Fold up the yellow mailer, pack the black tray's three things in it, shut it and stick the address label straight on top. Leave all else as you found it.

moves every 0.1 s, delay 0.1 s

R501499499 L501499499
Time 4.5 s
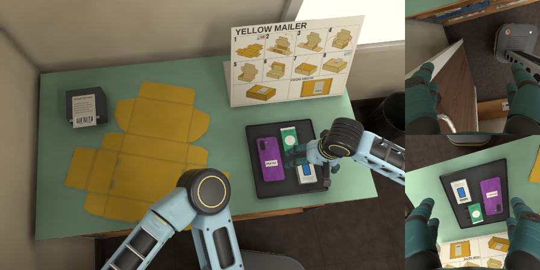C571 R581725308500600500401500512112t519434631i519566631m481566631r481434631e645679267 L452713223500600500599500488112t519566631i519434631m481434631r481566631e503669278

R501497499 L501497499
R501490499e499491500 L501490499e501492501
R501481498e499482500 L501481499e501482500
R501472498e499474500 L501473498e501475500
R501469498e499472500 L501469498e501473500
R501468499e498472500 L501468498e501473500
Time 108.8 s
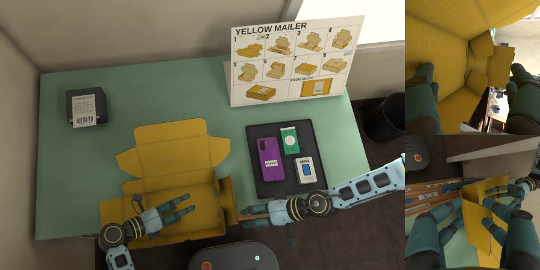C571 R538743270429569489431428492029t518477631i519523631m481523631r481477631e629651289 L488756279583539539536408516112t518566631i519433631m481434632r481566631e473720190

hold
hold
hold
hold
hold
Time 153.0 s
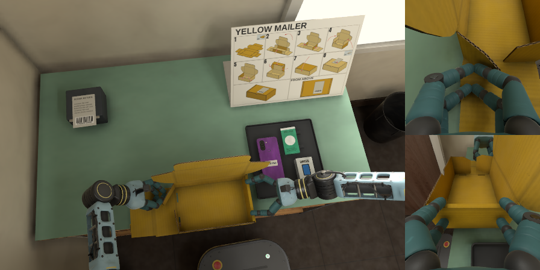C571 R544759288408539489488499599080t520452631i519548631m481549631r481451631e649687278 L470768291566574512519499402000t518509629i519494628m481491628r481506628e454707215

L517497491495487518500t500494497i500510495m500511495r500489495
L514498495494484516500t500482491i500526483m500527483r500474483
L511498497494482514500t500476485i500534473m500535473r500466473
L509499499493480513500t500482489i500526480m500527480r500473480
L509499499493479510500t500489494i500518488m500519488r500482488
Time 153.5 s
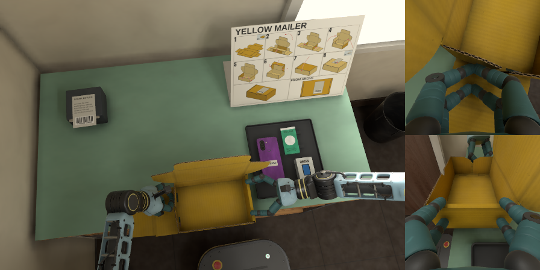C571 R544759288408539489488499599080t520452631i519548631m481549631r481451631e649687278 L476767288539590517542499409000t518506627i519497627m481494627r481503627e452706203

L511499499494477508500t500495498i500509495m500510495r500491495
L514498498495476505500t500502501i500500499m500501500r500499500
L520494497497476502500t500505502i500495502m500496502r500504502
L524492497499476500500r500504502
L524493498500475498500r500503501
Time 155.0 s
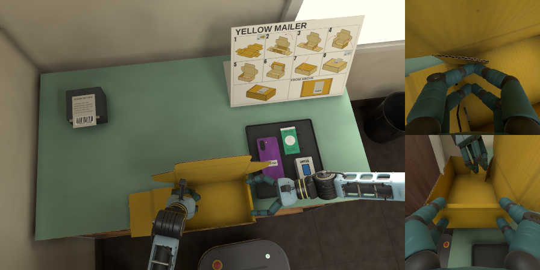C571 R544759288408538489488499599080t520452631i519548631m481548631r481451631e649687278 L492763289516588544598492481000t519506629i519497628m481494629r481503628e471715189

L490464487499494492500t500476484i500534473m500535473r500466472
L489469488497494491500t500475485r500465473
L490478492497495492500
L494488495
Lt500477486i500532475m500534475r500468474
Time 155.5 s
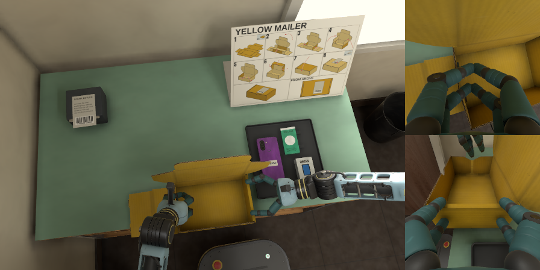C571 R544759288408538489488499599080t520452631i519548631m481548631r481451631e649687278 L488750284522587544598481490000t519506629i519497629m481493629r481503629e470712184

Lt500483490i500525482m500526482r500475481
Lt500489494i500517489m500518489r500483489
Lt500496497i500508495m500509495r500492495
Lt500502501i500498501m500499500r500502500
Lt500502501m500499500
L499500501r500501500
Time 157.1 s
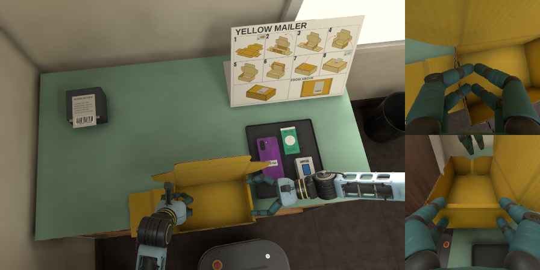C571 R544759288408539489488499599080t520452631i519548631m481548631r481451631e649687278 L487750284522587544598480491000t519510629i519494628m481491628r481506628e470712185

Lt500491496i500512494m500513494r500488494
Lt500480489i500527482m500528483r500473482
Lt500475484i500534473m500534474r500467473
Lt500482490i500525482m500526482r500474481
Lt500489494i500517489m500517489r500482488
Lt500495497i500508495m500508495r500491495
Lt500502501i500499501m500499501r500501501
Lt500504502i500495502m500496502r500505502
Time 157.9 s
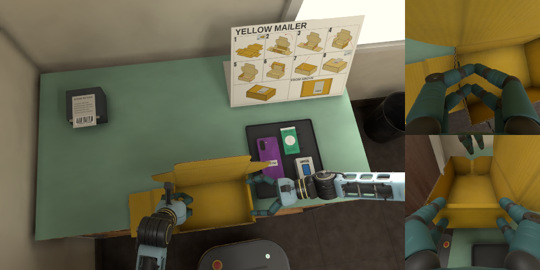C571 R544759288408539489488499599080t520452631i519548631m481548631r481451631e649687278 L487750284522587544598480491000t519508628i519497627m481493627r481504627e470712185

Lm500496502
Lt500498499i500502499m500502498r500498498
Lt500486492i500519488m500520488r500480487
Lt500476485i500532476m500533476r500467475
Lt500479487i500529478m500529478r500471478
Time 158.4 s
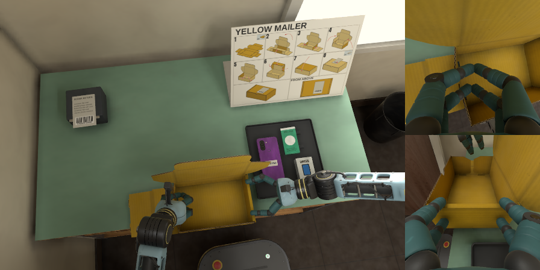C571 R544759288408539489488499599080t520452631i519548631m481548631r481451631e649687278 L487750284522587544598480491000t519507627i519497626m481494627r481503626e470712185

Lt500486492i500520486m500521486r500479486
Lt500492497i500512493m500513493r500488493
Lt500499500i500503499m500504499r500497499
Lt500505503i500494503m500495503r500505503
Lt500504502m500495502r500505502
R499498498499500499500t499497500i500502501m500502501r500498501 L494500498498499498500t500506501i500492502m500493501r500507502
R497488497t499490500i500510501m500509501r500491501 L485499496496496495500t500510501i500487502m500489502r500512502
R494476495496501499500t499484500i500516500m500516500r500484500 L473499491494492492500t500514501i500483502m500485502r500517502
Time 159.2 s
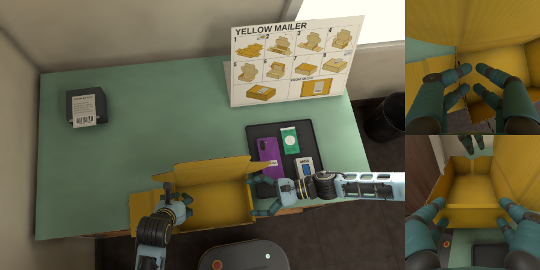C571 R544758287409539489488500599085t519449632i519551632m481551632r481449631e650686278 L486750284523588542597478492011t519515630i519488629m481486629r481512629e469712185

R493467493492504498500t500486500i500515500m500515500r500485500 L462499486492488489500i500485502r500516502
R493467492487508497500t500491499i500510499m500511499 L453501480491486489500i500491501r500510501
R492473493483511497500m500505500 L447504476491485489500t500501500m500497500r500504500
R492479495481513498500t500498500m500501500 L447511472492484490500i500499500m500500501
R492484496480514499500 L450518469492484491500t500499500i500501500m500501500r500499500
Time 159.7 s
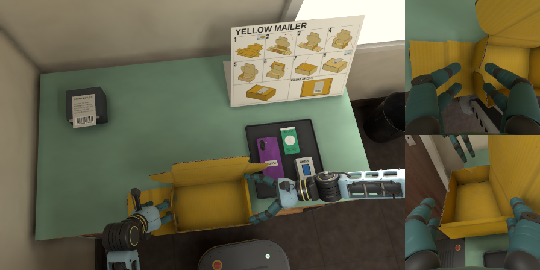C571 R541747285409541492498515599112t519435631i519566631m481567631r481434631e652680280 L469750277529588537593465511035t519526631i519475631m481474631r481526631e468710182

R492486496479514499500 L461522467492484491500t500499500
R492488496479514499500 L475521467492483490500t500499500m500501500r500498500e509496484
R492488497480514499500 L488519468493482489500m500501500e512497484
R493490497480514498500 L495516470493482488500t500499500i500501500m500501500e514498485
R493491498480514498500 L499513473493483488500m500501500
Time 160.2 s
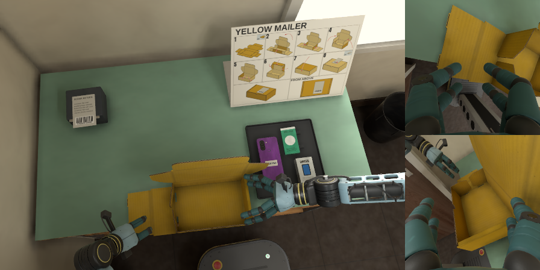C571 R537741284409542499520546587112t519434631i519566631m481566631r481434631e653680279 L456759263534587536579453540032t519524631i519476631m481476631r481524631e472708175

R493491498479514499500 L501511475494484488500t500499500i500501500m500501500r500499500
R493493498479514499500 L501509480495487490500m500501500
R494494497479514499500e503518486 L501507485496490492500
R495495498480514499500e504523482 L501504490
R496497498480514500500e504526478
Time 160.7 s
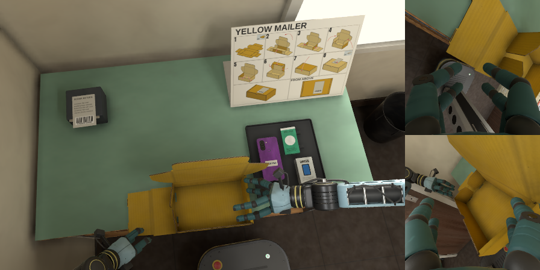C571 R534738284410544504535567566112t519434631i519566631m481566631r481434631e654684276 L456763256540584537564446555030t519523631i519477631m481476631r481523631e476708172

R497497499480514500500e503527476 L501500497500499499500
R497498500480514500500e501528473
R498498501480515500500e500529471
R498499501480515500500e498530469
R498499502480515500500e496530468
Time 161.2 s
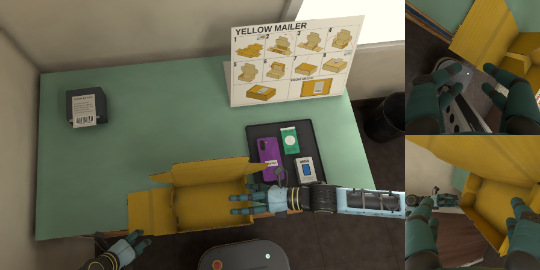C571 R532737284412547509547582532112t519434631i519566631m481566631r481434631e654697264 L456763255540584537562445556030t519523631i519477631m481477631r481523631e477708172

R498499502480515501500e492530466
R498499502480516501500e489530465
R496499502481516501500e484530463
R484505500485513499500e469536464
R467514497490509497500e450540463
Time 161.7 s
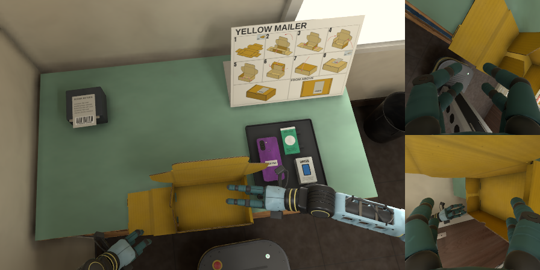C571 R530737285414549514549587498112t519434631i519566631m481566631r481434631e649710251 L456763255540584537562445556030t519523631i519477631m481477631r481523631e477708172

R456525495494504497500e437539463
R452533494497502497500e435531466
R459538494e448520476
R469539495 L501500500
R482534496
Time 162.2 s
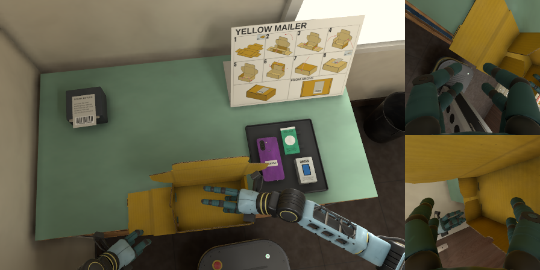C571 R513751284416553514552585490112t519434631i519566631m481566631r481434631e626721239 L456763255540584537562445556030t519523631i519477631m481477631r481523631e477708172

R492527498
R498521499
R499518499
R500513499
R500512499
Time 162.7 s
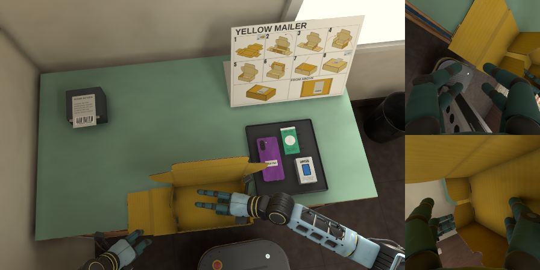C571 R511758283417553514552585491111t519434631i519561633m481560633r481434631e624722239 L457763254540584537562445556030t519523631i519477631m481477631r481523631e477708172

Ri500507498m500507497
Ri500510497m500510496
Ri500512496m500513495
Ri500514495m500515495
Ri500516494m500516494
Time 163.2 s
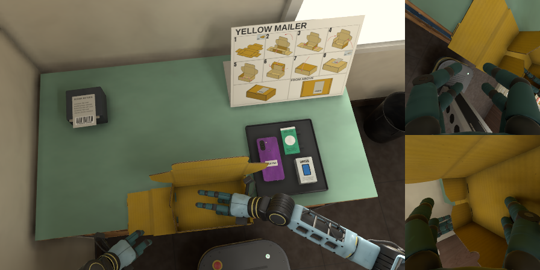C571 R512759283417554515553584491108t519434631i519558634m481558634r481434631e623722239 L457763254540584537562445556030t519523631i519477631m481477631r481523631e477708172

Ri500517494m500517494
Ri500518493m500518493 L499500502
Ri500519492m500519492
Ri500519491m500520491
Ri500520491m500520491
Ri500521490m500521490
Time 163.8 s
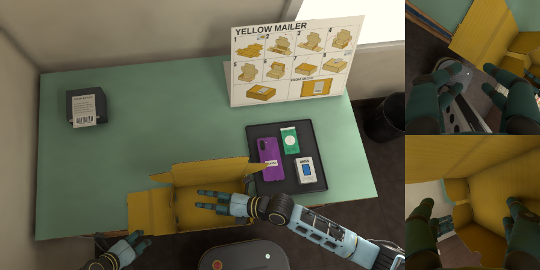C571 R511759283417554515553584491111t519434631i519561633m481561633r481434631e623722239 L456763254540584537562445556030t519523631i519477631m481477631r481523631e477708172

Ri500521490m500522490
Ri500522489m500522489
Ri500522489m500523489 L498503501
Ri500522489m500523488 L492511500500501500500
Ri500523488m500523487 L489521500500502500500
Ri500523488m500524487 L492530502
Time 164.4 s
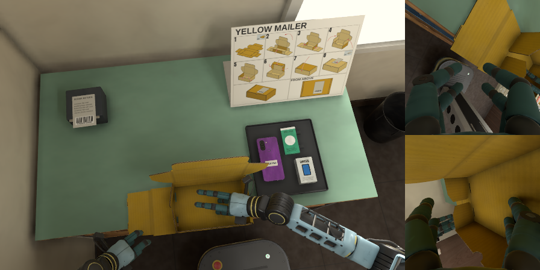C571 R511758283417554514553584491112t519434631i519563632m481562633r481434631e623722239 L455765254541584537562445556030t519523631i519477631m481477631r481523631e476708172

Ri500524488m500524487 L498532507
Ri500524488m500525487 L505524517
Ri500524487m500524486 L508509523499501501500
Ri500524486m500524486 L508490521499505501500
Ri500524485 L507475514500510500500
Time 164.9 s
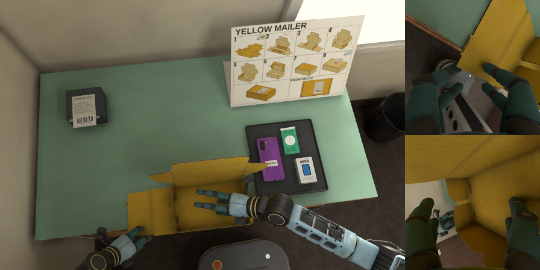C571 R511758283417554515553584491112t519434631i519564633m481564632r481434631e623722239 L455774259542584536563445555030t519523631i519477631m481477631r481523631e475711178

Ri500524485m500524486 L505465507501516499500
Ri500525484m500524486 L505463503501520498500i500501500
L504467500502522495500
Ri500525484 L504472499503522493500
Rm500525486 L503475498503522491500
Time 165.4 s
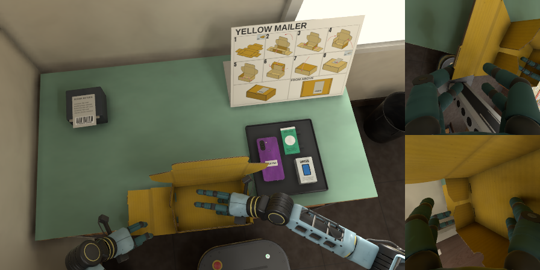C571 R511758283417554514553584491112t519434631i519565631m481565631r481434631e623722239 L458761260551582526573443537031t519523631i519476631m481477631r481523631e468709180

Ri500525485 L505474499503521490500i500502500
L508471500503520490500e478490511
L513469501503518491500i500503499e474484507
L519468502502515491500i500504499e473479501
L524469502501511492500e480483500
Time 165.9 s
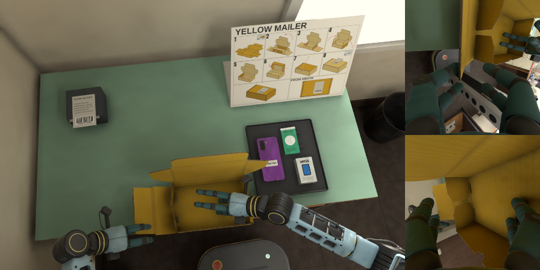C571 R510758283417554514553584491112t519434631i519566630m481565631r481434631e623722239 L462748260568573512572431512031t519523631i519475632m481477631r481523631e457704184

Ri500524487m500525485 L529471503500507493500i500504499
L533475504500503493500
Rm500525485 L536479505500501494500i500504499
L538484506501500494500
L540490506501500494500
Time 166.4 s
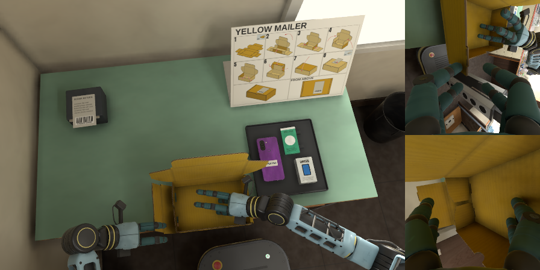C571 R510758283417554515553584491112t519434631i519566631m481566631r481434631e623722239 L475737261574567508566425507030t519523631i519477631m481477631r481523631e456703183

L541496506500500495500
L542501506500500495500
L540506506500500496500
Ri500523487 L536513506i500501500
R501513499499498500500m500526485 L529518505
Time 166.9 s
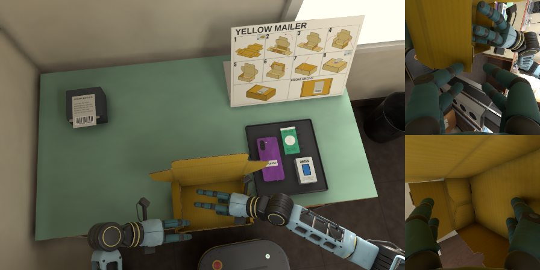C571 R510758283417554515553584491112t519434631i519566631m481566631r481434631e623722239 L492738262578562508562422507029t519523631i519478631m481477631r481523631e461706183

R498514498499498498500 L518521504
R495514498499497494500 L509520503i500500499
R492515498498497491500 L503514502i500499500
R491515498498497489500 Li500497501
R492515497498498490500 Li500495502
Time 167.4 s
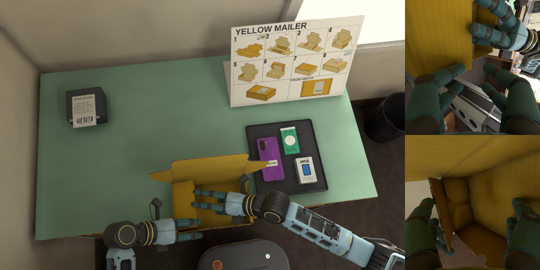C571 R508758284422562512561579491112t519434631i519569630m481568631r481434631e618722241 L497744263578562508561421507025t519523631i519482629m481477631r481523631e463708183

R494514497498498493500i500520488e486501499 Li500494502
Ri500518489m500522485 Li500493502
Ri500516490 Li500492502
R502513496499500501500i500514491m500519486 Li500492502
Ri500514492m500518487 Li500492502
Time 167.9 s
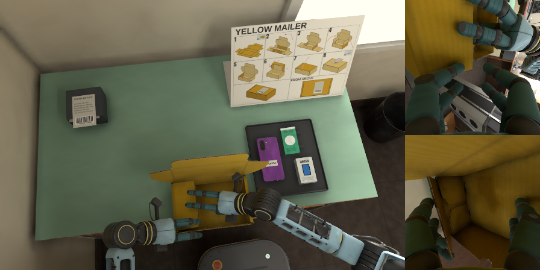C571 R506759283428568511568573492112t519434631i519572629m481571629r481434631e613722241 L496745263578562508561421507027t519523631i519480630m481477631r481523631e463708183

Ri500513493m500517489 Li500492502
R502512497i500513493m500516490 Li500492502
Ri500512493m500514492 Li500492502
Ri500512493m500513493
Ri500511493m500512494 Li500493501
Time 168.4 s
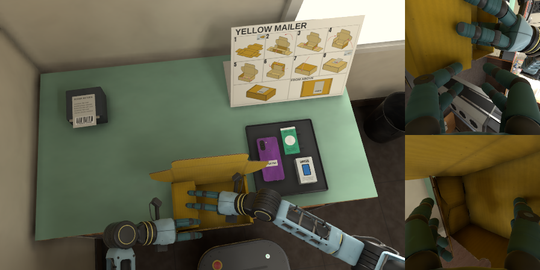C571 R507759283428569511568573492112t519434631i519570631m481572627r481434631e613722241 L496744263578562508561421506030t519523631i519477632m481477631r481523631e463708183

Ri500510493m500511495
Ri500510493m500511495
Ri500510493m500511495
Ri500508495m500510495
Rm500510495 Lt500503500i500493500m500498500r500502500
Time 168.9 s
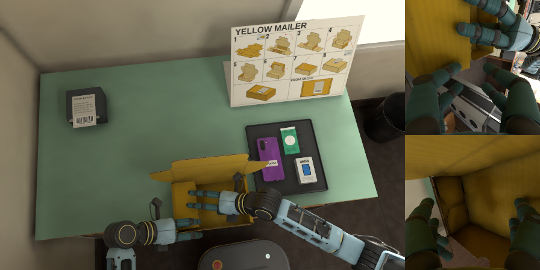C571 R507759283429569510569572491112t519434631i519571628m481569630r481434631e613722241 L497744263578562508561421507032t519523631i519475632m481477631r481523631e463708183

Ri500506497m500510495 L496496499500499499500t500514500i500479499m500486500r500514500
Ri500505498m500509496 L492490497501499498500t500518500i500472498m500482500r500519500
L480490495504501497500t500515500i500472497m500484500r500516500
Ri500504499m500508496 L468494493509505496500i500477497
Ri500503499m500508496 L461500493513509496500i500488498
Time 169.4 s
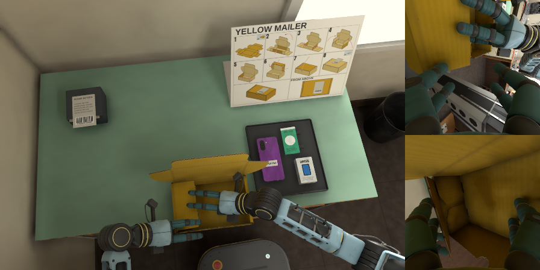C571 R507759283429569510569572491112t519433631i519570629m481569630r481434631e613722241 L491742262580559510559420503077t519541631i519448630m481460631r481541631e462706181

Ri500503500m500508497 L462502494517512497500i500505501
Rt500502500i500502500m500507497 L471504497519513497500i500512502
Ri500501500 L481504500520513498500i500512502
Rt500503501 L489505504520513499500i500508501
Ri500501500m500506497 L493506506521512500500
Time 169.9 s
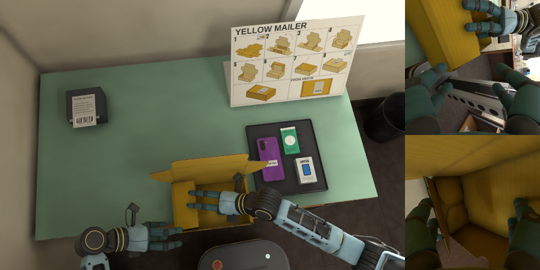C571 R508759283429570510569572491112t519433630i519569630m481568631r481434631e613722241 L480743260584553511554421471070t519542631i519456631m481458631r481542631e460706184

Ri500500501 L495507509521512500500
Rt499503501i500499501m500506497 L496507510521512500500
L496507511521512500500
Ri500498500m500505497 L497507512521511500500
Rt500503501 L497508513521511500500
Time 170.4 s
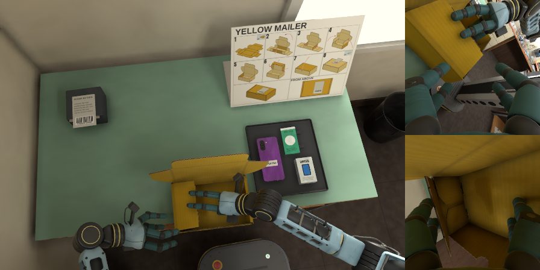C571 R508759283429570511569571491112t518434631i519568630m481567631r481434631e613722241 L478745264586549512545434440068t519542631i519458631m481458631r481542631e460708188

Ri500498501m500505498 L497508513521511500500
Ri500497501 L496508513521511500500
L497508513522511500500
Rm500505498 L497508513522510500500
L497508513522510500500
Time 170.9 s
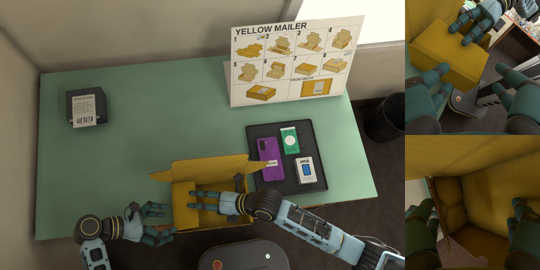C571 R508759283429570510569571491112t518434631i519566631m481567631r481434631e613722241 L477748270588545512533457416068t519542631i519458631m481458631r481542631e460710195

L497508513521510500500
L496509513521511500500
Ri500501500m500505498 L497509514521511500500
L497510514522511500500
Rt501502501 L498510513519509500500
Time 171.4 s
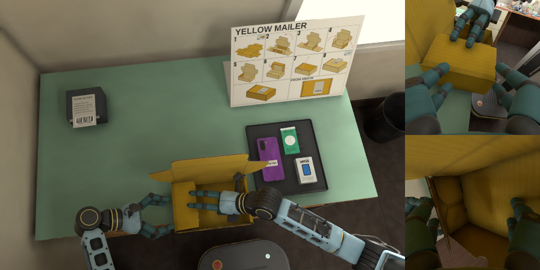C571 R508759283429570509569572491112t518434631i519566631m481567631r481434631e613722241 L476752275591541511519486403068t519542631i519458631m481458631r481542631e460712203

L500511510515507500500
Rm500504499 L506510508510504500500
L512508505
Rt500502501 L512505503
L508502501
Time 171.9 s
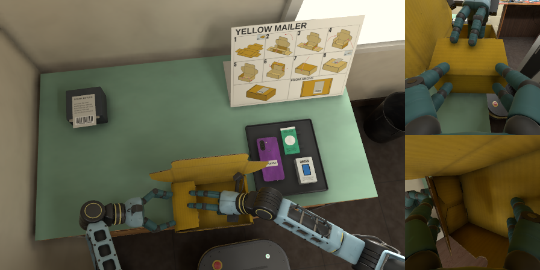C571 R508759283429570509569572491112t519434631i519566631m481567631r481434631e613722241 L479755278592539511512500401068t519542631i519458631m481458631r481542631e462713207

hold
L502501500500500500500
hold
hold
Rm500503499e505500499
R496510497t500501501e511497513
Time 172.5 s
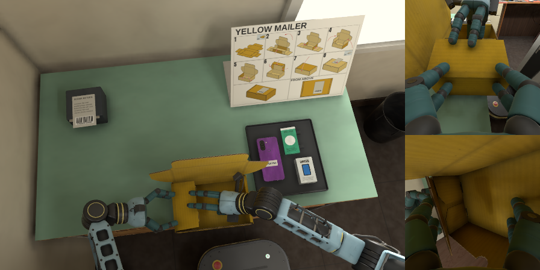C571 R508759283429570509569571491112t519434631i519566631m481567631r481434631e613722242 L480755278591539511512500401068t519542631i519458631m481458631r481542631e462713207

Re516493526
Re519489535 Lr500501501
Re517486537 Lt500502500i500498500m500498500r500503501
R496511497500500501500t500502500m500502499e508488529 L501501501500500500500
R495513497500499497500e497492519 L501502501r500503501
